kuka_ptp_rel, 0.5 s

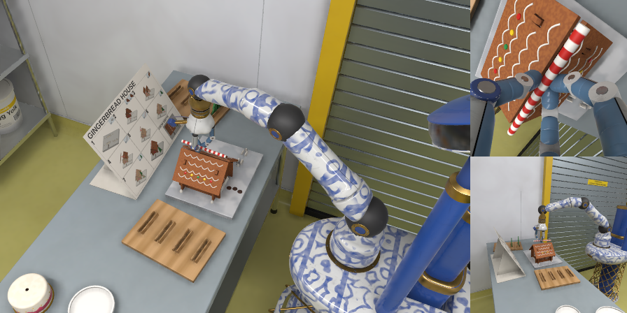R joints 7 46 -17 65 14 70 66, 626 -152 194, 3 2 -100, 1 -100 -2, 6, tips 0 -16 147, 8 5 145, -5 5 146. Torso joints 496. Base. Camera 148 787 1313, 23 -63 -74, -93 -38 3

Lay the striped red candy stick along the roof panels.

PTP_REL {A1 -0.46, A2 0.19, A3 -0.28, A4 0.01, A5 -0.42, A6 -0.05, A7 0.59}
GRIP(0.0)
